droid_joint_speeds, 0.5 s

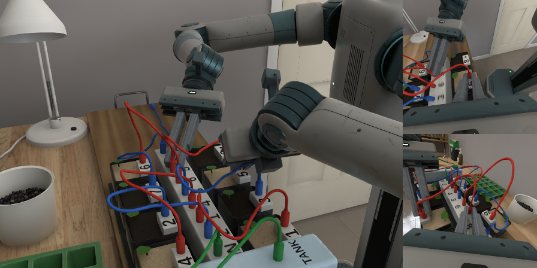R joints 80 15 -85 116 -133 44 40, 531 232 129, 26 83 -49, 96 -30 0, 12. L joints 101 87 -98 137 -62 52 -37, 407 251 132, 15 -70 -70, -98 -20 0, 12. Torso joints 692. Base. Camera 499 879 520, -3 -89 -46, -100 3 -1

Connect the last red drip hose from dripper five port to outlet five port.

[0.01, 0.00, 0.01, 0.01, 0.00, 0.02, 0.00, 1.00, 0.01, 0.01, 0.02, 0.01, 0.01, 0.01, 0.01, 1.00, 0.002, 0.000, 0.000, 0.000]
